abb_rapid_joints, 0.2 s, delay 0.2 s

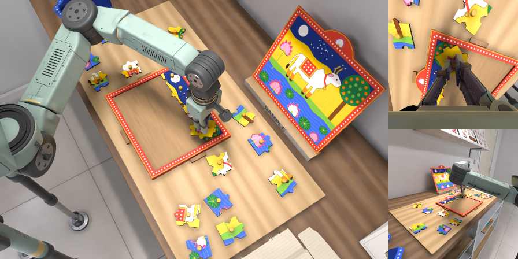R joints -44 104 79 110 73 94 4, 669 -101 901, 1 0 -100, -95 -32 -1, 9. Torso joints 592. Base. Camera 406 -505 1764, 24 41 -88, 87 -50 0
MoveAbsJ [-44.3,104.3,79.4,109.7,73.3,94.4,3.7], vmax, fine, tool0;
g_MoveTo 8.9;
Set_torso [591.9];
Set_base [0.0,0.0,0.0];

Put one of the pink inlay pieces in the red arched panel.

MoveAbsJ [-63.8,104.4,77.8,115.6,71.7,94.4,-7.7], vmax, fine, tool0;
g_MoveTo 0.0;
Set_base [-0.3,0.0,0.0];
